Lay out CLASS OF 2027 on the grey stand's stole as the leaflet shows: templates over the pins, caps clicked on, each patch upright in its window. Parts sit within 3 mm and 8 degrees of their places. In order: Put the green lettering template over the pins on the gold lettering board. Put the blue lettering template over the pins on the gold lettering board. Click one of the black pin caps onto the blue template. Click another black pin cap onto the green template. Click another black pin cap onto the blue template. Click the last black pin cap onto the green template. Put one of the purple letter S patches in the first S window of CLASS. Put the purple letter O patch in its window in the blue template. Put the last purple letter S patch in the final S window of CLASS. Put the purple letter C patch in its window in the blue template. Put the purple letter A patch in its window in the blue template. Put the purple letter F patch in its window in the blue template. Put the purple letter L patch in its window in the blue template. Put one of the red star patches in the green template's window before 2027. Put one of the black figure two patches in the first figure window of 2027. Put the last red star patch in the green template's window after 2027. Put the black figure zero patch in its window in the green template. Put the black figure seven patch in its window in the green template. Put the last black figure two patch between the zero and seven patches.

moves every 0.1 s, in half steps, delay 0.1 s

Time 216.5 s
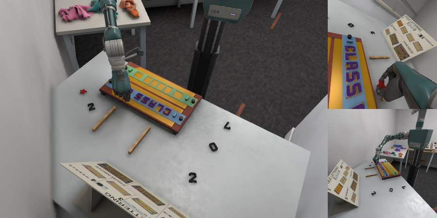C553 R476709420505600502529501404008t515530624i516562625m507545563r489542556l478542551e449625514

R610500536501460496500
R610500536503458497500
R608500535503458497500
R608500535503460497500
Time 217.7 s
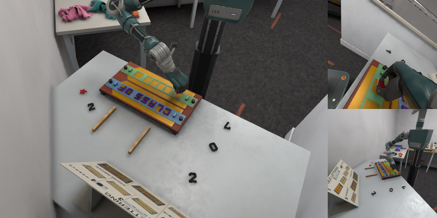C553 R534715440506599509584500446008t515530624i516562625m507545563r489542556l478542551e459654508

hold
hold
R502504501
R500512500499500502500
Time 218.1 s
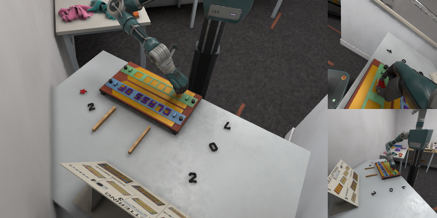C553 R534716440506599509584500446008t515530624i516562625m507545563r489542556l478542551e459655509

R502516501
R502514501
R502508501
hold
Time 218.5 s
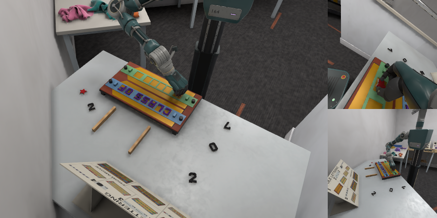C553 R534719440506599509584500446008t515530624i516562625m507545563r489542556l478542551e460656509

hold
R503500500
R503500497t502511497r500501500
R501500498
hold
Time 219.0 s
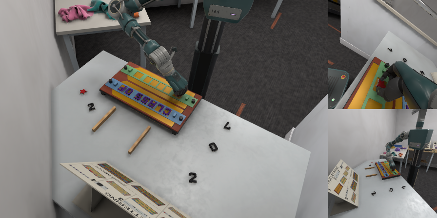C553 R534719439506599509584500446008t516530624i516562625m507545563r490543556l478542551e460656509

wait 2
Rt501509498i501492498
Rt500503499i500497499
Rt500499500i500501500
Rt500499500i500501500
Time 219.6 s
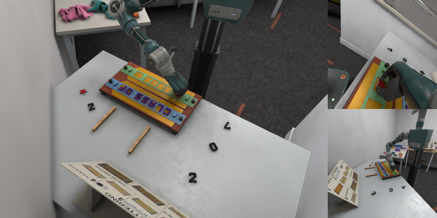C553 R534720439506599509584500446009t516530624i515563625m507545563r490543556l478542551e460656509

Rt500498500i500502500
Rt500498500i500502500
Rt500495500i500505500m500500502r500499501l500499501
Rm500499506r500500503l500500503
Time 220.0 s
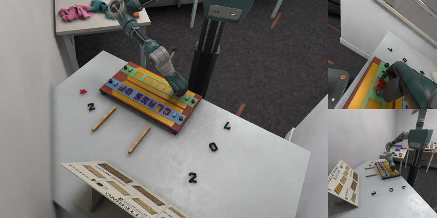C553 R533720439506599509584500446013t516527624i515565625m507545563r490543556l478542551e460656509

Rm500498507r500499504l500499504
Rm500499507l501497504
Ri500501500m499500505r501497504l501498504
Rm500500502r500498504l501499503
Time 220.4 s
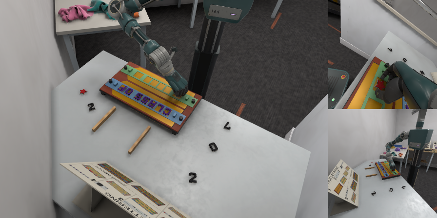C553 R533720439505599509584500446018t516523624i515570625m507543571r490542560l478539556e460656509

Rm500500502r500498503
Rr500500502l501500502
Rr500500502
R503498500t500497500i500503500m500501501l500500501
R503490500t500491500i500508500r500501501
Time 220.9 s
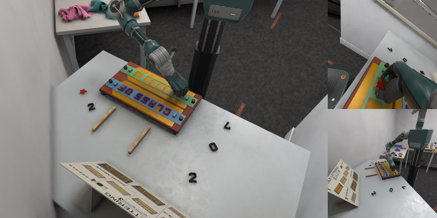C553 R533720439505599509584500446019t516523624i515571625m507543574r490540565l479539559e460656509

R502480501i500508500
R503470500
R505464491
R508464462500504500500
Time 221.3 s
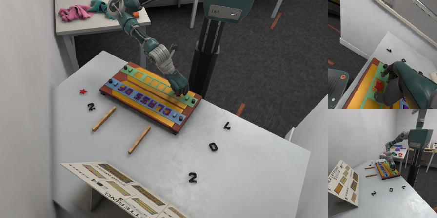C553 R533716439505599509584500446031t515515624i515579626m507544574r490540566l478539560e459655508

R512470432500512500500
R514480411499520502500
R516492402497528503500
R516498399497532503500
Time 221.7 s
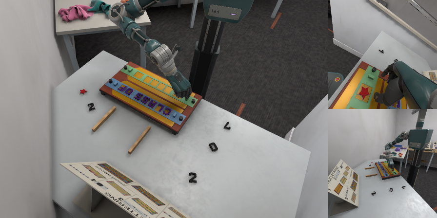C553 R535710423506600508578500437032t516514624i515579625m507544574r490540566l478539560e465664496

R516498402496532502500
R516498402495532503500
R516500399496532505500
R516500399497530503500
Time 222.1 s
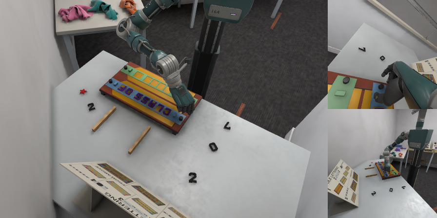C553 R538710401506600505561500420032t516514624i515579625m507544574r490540566l478539560e476672482

R516498399497530503500
R515498401496532505500
R515498401496532505500
R516498399496532505500
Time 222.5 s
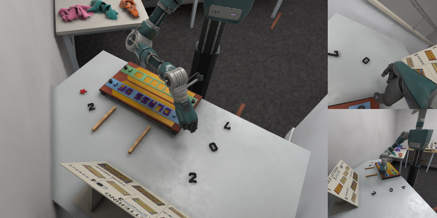C553 R541710382504600503544501410032t516514624i515579625m507544574r490540566l478539560e485675470

R516500399497532503500
R516500399497532503500
R515500401496532505500
R515504401498532506500
